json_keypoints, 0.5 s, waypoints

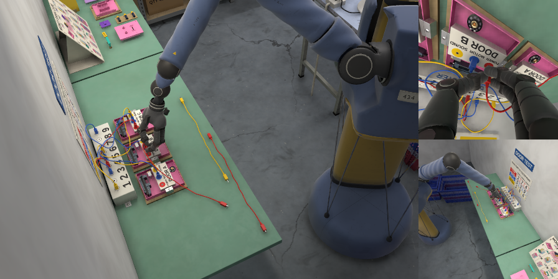R 249 -1019 82, 40 -26 -88, 53 85 -2, 0, tips 0 -11 172, 15 1 169, -15 14 178. Base. Camera 1211 -521 1375, -61 -15 -78, -14 99 -8
{"arm": {"points": [200.9, -987.6, 187.7, 243.3, -1027.8, 82.4, 253.8, -1010.8, 82.0], "thumb": [0.0, -11.5, 172.0], "index": [15.2, 0.9, 169.4], "middle": [-15.2, 13.6, 177.8]}, "base": [0.0, 0.0, 0.000]}

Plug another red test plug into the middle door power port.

{"arm": {"points": [200.6, -984.2, 180.9, 241.4, -1024.5, 75.0, 251.9, -1007.5, 74.5], "thumb": [0.0, -0.6, 166.7], "index": [15.2, -3.6, 167.0], "middle": [-14.2, -5.4, 169.0]}}
